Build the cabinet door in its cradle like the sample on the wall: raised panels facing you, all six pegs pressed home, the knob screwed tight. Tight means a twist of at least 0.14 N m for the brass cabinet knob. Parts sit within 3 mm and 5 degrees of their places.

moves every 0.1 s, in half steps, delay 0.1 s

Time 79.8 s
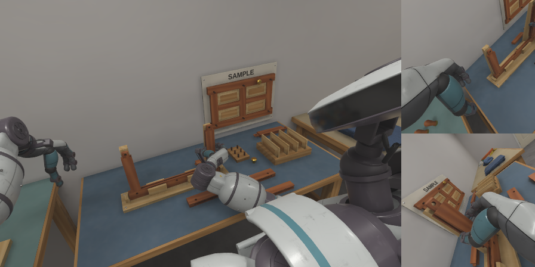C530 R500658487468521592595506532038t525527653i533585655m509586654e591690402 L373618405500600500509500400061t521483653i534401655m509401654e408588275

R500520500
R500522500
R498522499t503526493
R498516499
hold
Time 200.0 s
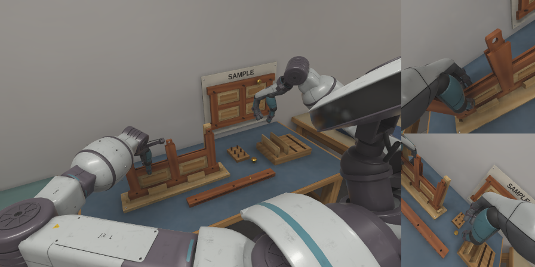C530 R562618482500600500436500577027t521534653i534581655m509582654e664636442 L427660460503600501534500406035t521470653i534414655m509415655e408592323

R508510511500512500500 L500472500
R518520522500526500500e521490497 L498442499
R528528534500540500500e536480496 L498416499500502500500e499468493
R535534542502550501500e527486496 L499402497500504500500e501462494
R537538547502558501500e512502495 L501382498500508500500e502458496
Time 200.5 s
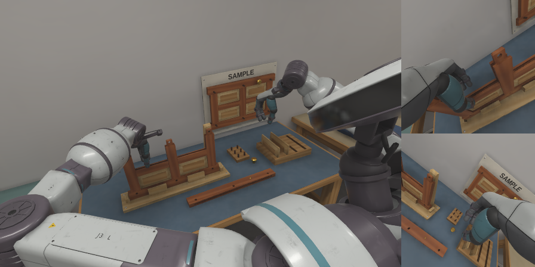C530 R566623488500600499454501589027t521534653i534581655m509582654e668635441 L427648460503600501534500406034t521469653i533415655m509415655e408589322

R537546547501560498500e502506496 L495378493497510501500e501462494
R538544550501562498500e509486500 L472384475499510502500e499466475
R538544550501562498500e507480504 L451404451499510502500e493478452
R538542550503562499500e507472508 L428440426498512499500e489496428
R537542547503562499500e502468510 L412472411498512499500e489510414
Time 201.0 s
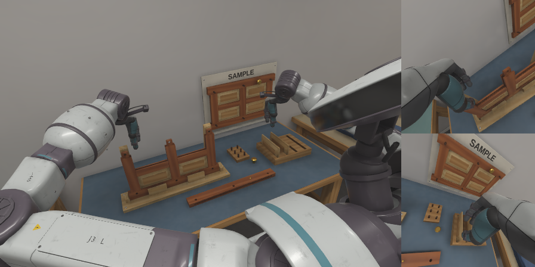C530 R576634501500600499506501600027t521534653i534581655m509582654e671633441 L420619453501600501525501403034t521469653i533415655m509415655e408580316

R538542550501562498500e502454514 L402496406498510499500e490518408
R537542552501560498500e498446517 L404500407500508500500e494518410
R538544553501560498500e493444519 L406504406500508500500e498520414
R538542553503562499500e483448521 L408502407500510500500e502518420
R538542550501562498500e476452521 L408502407497510501500
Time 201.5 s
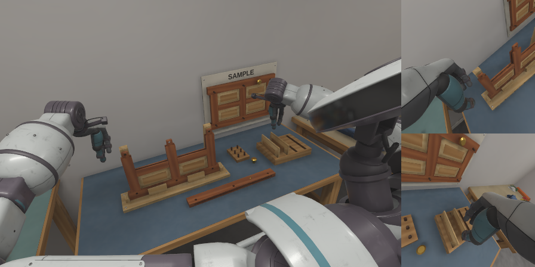C530 R587645514501600500558500581027t521534653i534581655m509582654e671621444 L396618429501600501517501401034t521469653i533415655m509415655e406584293

R536544549501560498500e473448522 L411504410497508501500
R536542549501556498500e475446519 L422502423500508500500
R534544544501552498500e471456517 L435502434500506500500
R524550532503540499500e473468513 L454500453500504500500
R518560522501526498500e482478509 L469502469
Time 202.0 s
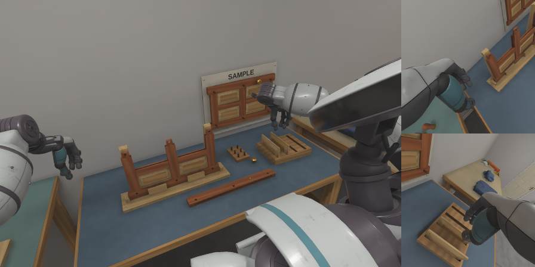C530 R596657526501600499591499542027t521534653i534581655m509582654e664609449 L376618408500600501510501401034t521469653i533415655m509415655e407588277

R509554513500512500500e487480507 L485498486500502500500
R504542506500504500500e496484503
R500520500e499488502 L500498500
R501508498
hold
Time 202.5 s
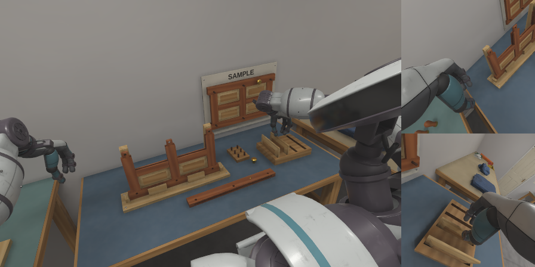C530 R598667529502600500594498534027t521534653i534581655m509582654e661604451 L373618406500600501509501400034t521469653i533415655m509415655e408589275

hold
hold
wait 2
R498526499
R498552499
R498564499
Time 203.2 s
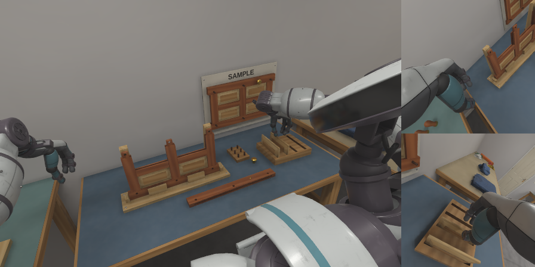C530 R598669529502600500594499535027t521534653i534581655m509582654e661605451 L373618405500600501509501400034t521469653i533415655m509415655e408589275

R500554500
R500546500e496514498
R501538498
R500522500
hold
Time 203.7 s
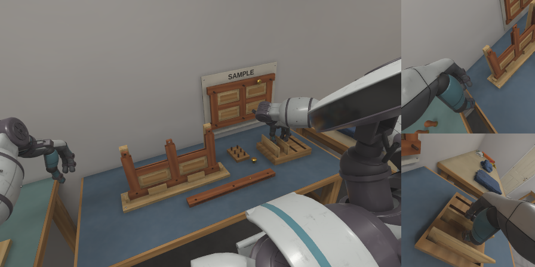C530 R597682528502600500594499535027t521534653i534581655m509582654e660610451 L373618406500600501509501400034t521469653i533415655m509415655e408588275

R500498500
hold
hold
hold
Rt500503500i500496500m500497500
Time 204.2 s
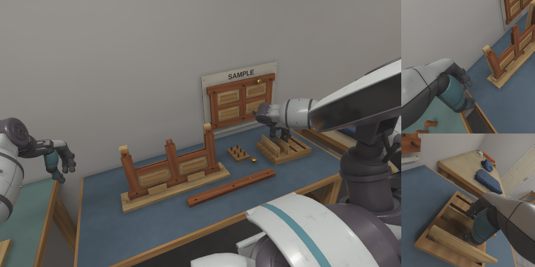C530 R598684528502600500594499535027t521534653i534581655m509582654e660611451 L373618405500600501509501400034t521469653i533415655m509415655e408588275

Rt500505500i500494500m500495500
Ri500494500m500495500
Rt500504500i500494500m500495500
Rt500504500i500494500m500495500
Rt500504500i500494500m500495500
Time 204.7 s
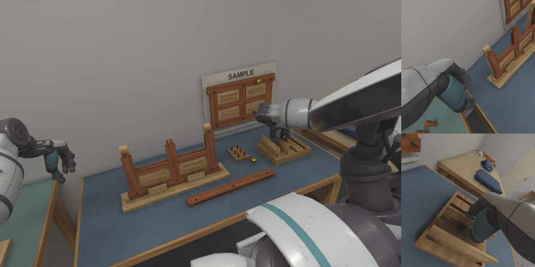C530 R598684528502600500594499535014t521540653i534574655m509575655e660611451 L373618406500600501509501400034t521469653i533415655m509415655e408588275

Rt500504500i500500499m500495500
Rt500502499i499496498m500499499
Rt501509497i499493498m499496498
Rt502515495i498490497m499493496
R497486501t502517495i498489497
R499460502m499492497
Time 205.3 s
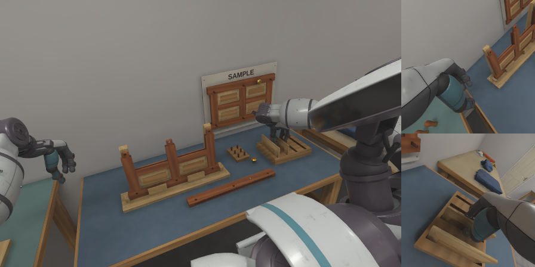C530 R598683528502600500594498535009t521542653i534571655m509572654e660611451 L373618406500600501509501400034t521469653i533415655m509415655e408588275

R500436500
R499426497499498502500e511464501
R487422494500492500500e505460503
R470414489500482500500e500460504
R449404481498472499500e498458504
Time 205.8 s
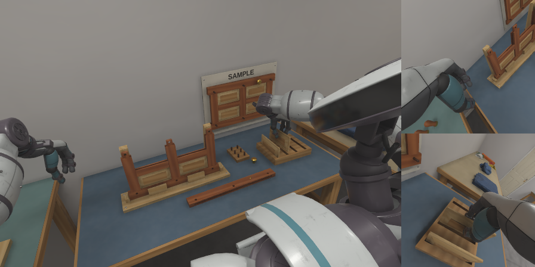C530 R597669528501600500593499537008t521543653i534571655m508571655e662604451 L373618405500600501509501400034t521469653i533415655m509415655e408588275

R438392476498466499500e499450502
R433382473500462500500e494446504
R433378473499462502500e489444504
R434380471499462502500e487446503
R433378473499462502500e480444504
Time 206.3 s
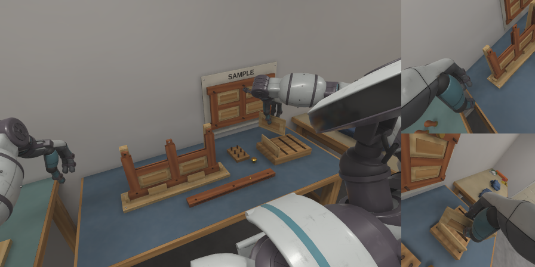C530 R581641522502600500578499563008t521543653i534571655m508571655e660592452 L373618405500600501509501400034t521469653i533415655m509415655e408589275

R427384472500460500500e480424499
R418390468500458500500e474398494 Le502498501
R405402461500458500500e467408495
R393426455499458502500e453440501
R380450453499458502500e443468507
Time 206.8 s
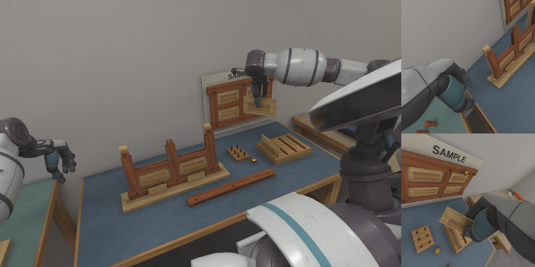C530 R562612514502600500551499586008t521543653i534571655m508571655e654571451 L373618406500600501509501400034t521469653i533415655m509415655e408588275

R374472452499458502500e435482510
R370488451499460502500e430488510
R371498449499460502500e428494509
R369498448499460502500e422496508
R369498445499462502500e419500506
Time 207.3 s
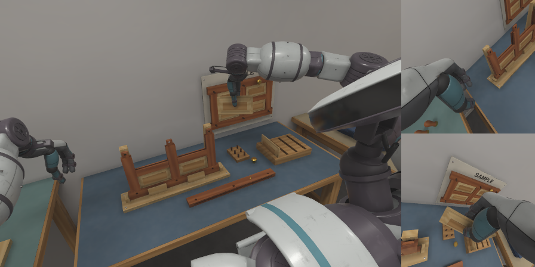C530 R529605501501600500516500599008t521543653i534571655m508571655e637565453 L373618406500600501509501400034t521469653i533415655m509415655e408589275

R368498447501462503500e418502504
R369502448499462502500e417504501
R371500449499462502500e415514500
R375498451501462503500
R394510458499468502500
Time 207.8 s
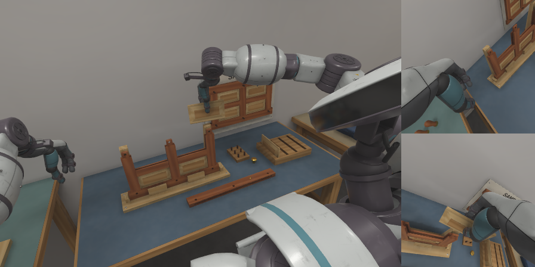C530 R495603487501600500481500598008t521543653i534571655m508571655e614565454 L373618406500600501509501400034t521469653i533415655m509415655e408588275

R420510469499474502500
R454520481499482502500
R483532494
R499532502
hold
